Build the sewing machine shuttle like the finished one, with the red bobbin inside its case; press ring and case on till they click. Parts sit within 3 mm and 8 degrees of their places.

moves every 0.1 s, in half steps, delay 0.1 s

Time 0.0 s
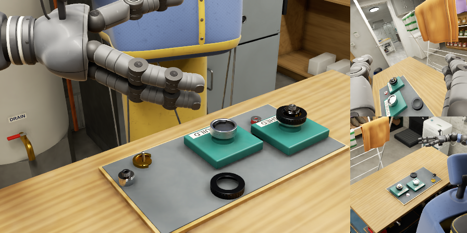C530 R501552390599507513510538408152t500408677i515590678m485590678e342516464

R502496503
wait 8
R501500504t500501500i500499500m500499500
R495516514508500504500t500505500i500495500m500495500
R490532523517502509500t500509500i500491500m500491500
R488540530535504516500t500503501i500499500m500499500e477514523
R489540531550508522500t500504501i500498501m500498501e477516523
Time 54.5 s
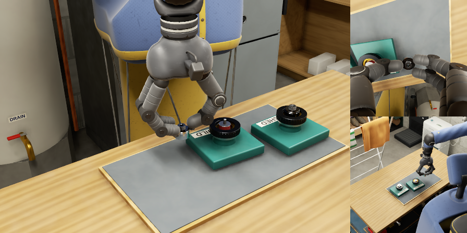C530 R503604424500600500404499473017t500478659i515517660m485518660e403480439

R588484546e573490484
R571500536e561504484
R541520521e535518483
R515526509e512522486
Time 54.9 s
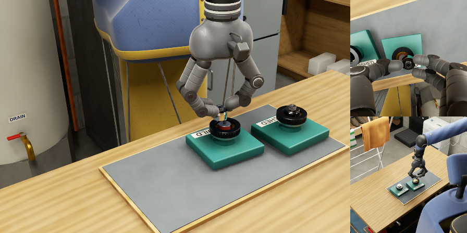C530 R521602433499600499404499473017t500478659i515517661m485518660e419477437

R502514503e500514493
hold
hold
hold
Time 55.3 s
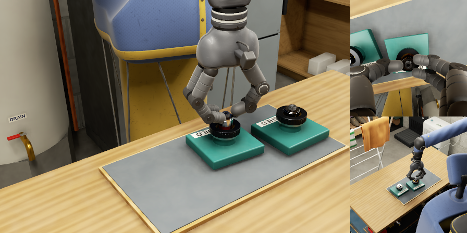C530 R522605434500600500404500473017t500478659i515517661m485518660e421479435

hold
R500498503
R497500502
hold
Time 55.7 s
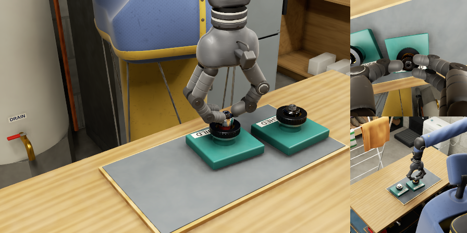C530 R522606434500600500404500473017t500478659i515517661m485518660e421479435

hold
R500500503
R500504503
R501508502
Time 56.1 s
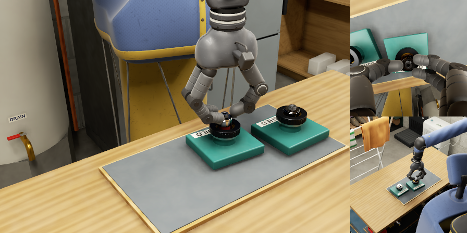C530 R522606434500600500404500473017t500478659i515517661m485518660e421480435

R501508502
R501508502
R501508502
R501508502
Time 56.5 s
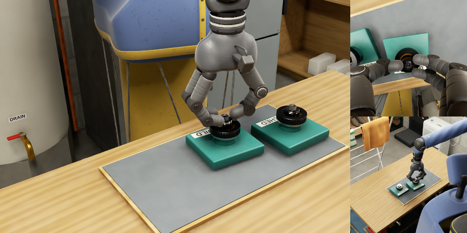C530 R522608434500600500404500473017t500478659i515517660m485517660e421481434

R501502502
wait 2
R500502503t500511494i500491495m500492496
R500504503t500518490i500486492m500487493
R501508502t500522487i500482490m500483491
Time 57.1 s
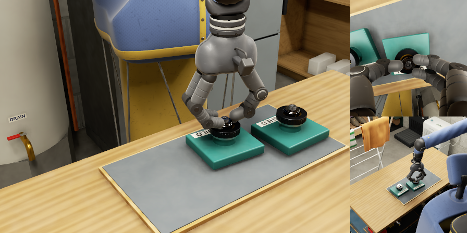C530 R522609434500600500404500473017t500478659i515517660m485517660e421481434

R501510502
R500514503t500522486
R498516501
hold
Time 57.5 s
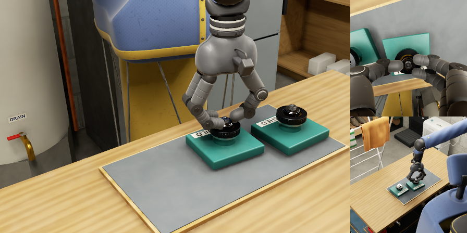C530 R522609434500600500404500473017t500478659i515517660m485518660e421482434

R498518501
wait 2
R498510501t500520489i500484492m500485493
R498502501t500516492i500487494m500488495
R498498501t500514493i500489495m500490495
R498496501t500512494i500490496m500491496
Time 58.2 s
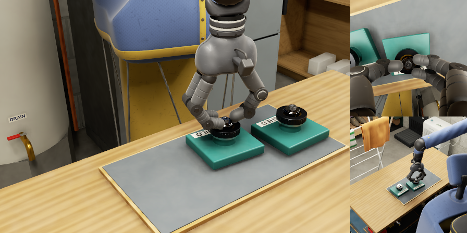C530 R522609434500600500404500473017t500477659i515517660m485517660e421482434

R500494503t500511495i500491496m500492496
R501492502t500510495i500492496m500493497
Ri500493496m500494497
Rt500509495
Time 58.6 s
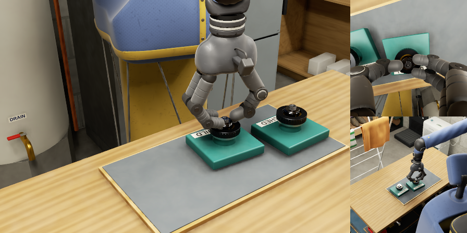C530 R522608434500600500404500473017t500477659i515517661m485517660e421482434

Rt500509496
Ri500494497m500495497
Rt500508496
R500498500
Rt500506497i500495498m500496498
R500498503t500502499i500498499m500499499
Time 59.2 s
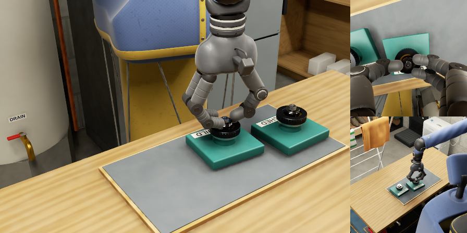C530 R522609434500600500404500473017t500477659i515517661m485517660e421482434

Rt500499500i500501500m500501500
Rt500498500i500503500m500503500
R501498502t500496500i500504500m500504500
Rt500495500i500505500m500505500
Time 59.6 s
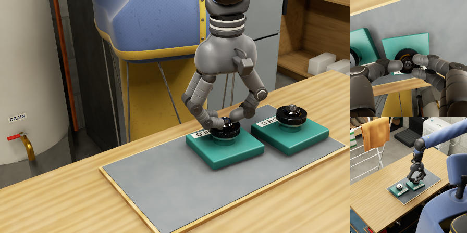C530 R521609434500600500404500473020t500476659i515518661m485519660e421482434

Rt500498500i500506500m500505500
Rt500500499
Rt500502499i500502499
hold
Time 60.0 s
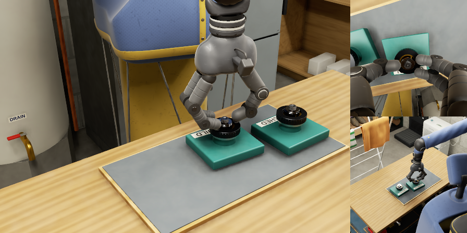C530 R522609434500600500404500473028t500473659i515524661m485523660e421482434

R501496502t500499500i500502500m500502500
R499480506i500502500
R497464510497500500500t500496500i500504500m500504500e487478513
R493456518488500497500t500496500i500504500m500504500e477468520
R489456526478500494500e474464525
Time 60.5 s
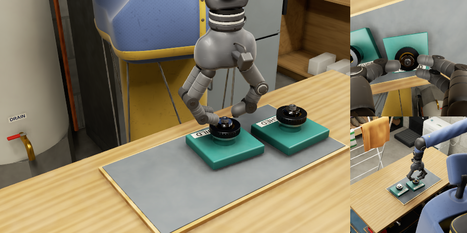C530 R521604435500600498404500473033t500471659i515527660m485527660e419477436

R486454531468500492500t500494500i500506500m500506500
R484452535463500491500t500497500i500503500m500503500
R484454538460502490500t500493504i500508504m500507504
R484456538463500491500t500498501i500502500m500502500
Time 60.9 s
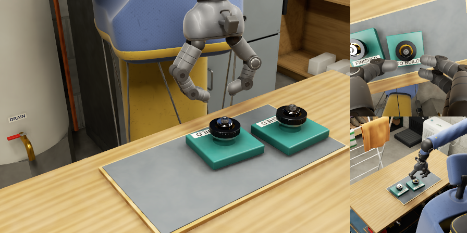C530 R518596440506597478404500473042t500467658i515531660m485532660e415470441

R486460534470500493500t500495506i500508508m500508508
R486468528479500496500t500494507e505462524
R493482518
hold
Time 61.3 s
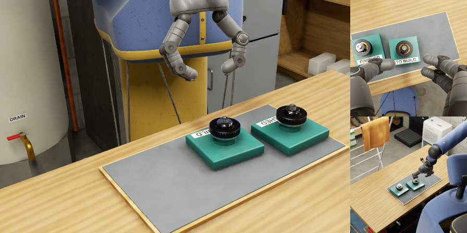C530 R514587446513589457404500473059t500459666i515540668m485540669e417459448

R501498502t500499501
hold
hold
hold
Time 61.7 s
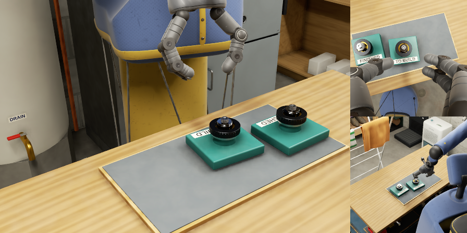C530 R514587446512589457404500473061t500458668i515541669m485541669e416459448

hold
hold
hold
hold
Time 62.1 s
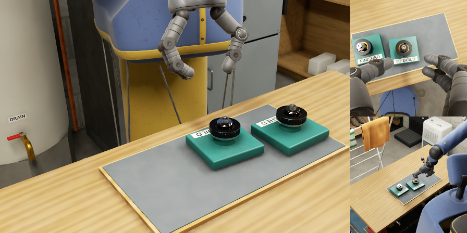C530 R514587446512589457404500473061t500458668i515541669m485541669e417459448

hold
hold
hold
hold
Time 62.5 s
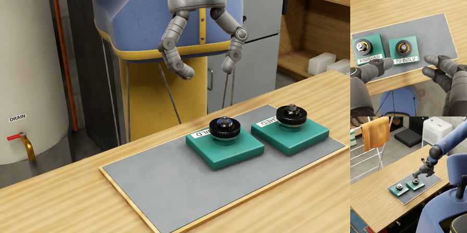C530 R514587446512589457404500473061t500458668i515541669m485541669e417459448

done
